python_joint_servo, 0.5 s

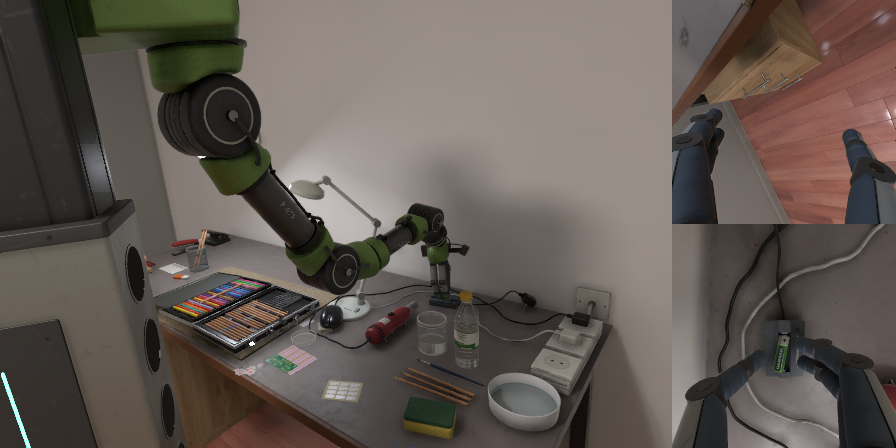R joints 58 28 70 7 -59 156, 403 -760 719, -11 -10 -99, -78 63 2, 32, tips 0 -27 145, 12 21 147, -12 22 147. L joints 5 30 63 -1 -104 -6, 689 273 690, 48 0 -88, -88 0 -48, 126, tips 0 75 145, 12 -74 147, -12 -74 147. Torso joints 504. Camera -607 -263 1252, 94 -19 -28, -22 -97 -9
right.servo_j([1.021, 0.486, 1.227, 0.125, -1.030, 2.721])
right.gripper.move(0.032)
right.move_thumb(0.000, -0.027, 0.145)
right.move_index(0.012, 0.021, 0.147)
right.move_middle(-0.012, 0.022, 0.147)
left.servo_j([0.094, 0.526, 1.098, -0.019, -1.820, -0.096])
left.gripper.move(0.126)
left.move_thumb(0.000, 0.075, 0.145)
left.move_index(0.012, -0.074, 0.147)
left.move_middle(-0.012, -0.074, 0.147)
torso.move(0.504)

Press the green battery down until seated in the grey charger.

right.servo_j([1.084, 0.524, 1.180, 0.237, -1.045, 2.885])
right.gripper.move(0.030)
right.move_thumb(0.000, -0.024, 0.146)
right.move_index(0.012, 0.023, 0.147)
right.move_middle(-0.012, 0.023, 0.147)
